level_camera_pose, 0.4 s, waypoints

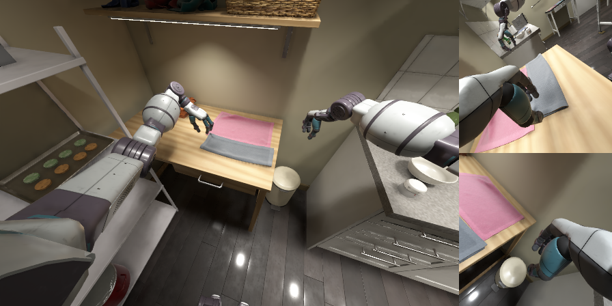R 420 534 626, 0 100 -2, -2 2 100, 37, tips 21 30 153, 30 87 155, 6 87 154. L -160 591 718, 12 99 -3, -96 12 26, 37, tips 21 -29 153, 30 -86 155, 6 -87 154. Base. Head 12 48. Camera 1506, 0 74 67, 100 0 0
R605633406500600498498502600037t500500500i500500500m500500500 L460648430512599497404512526037t500500500i500500500m500500500 B500500500 E500500

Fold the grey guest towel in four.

R607633406500600499498501600037 L460648428513599496405514529037
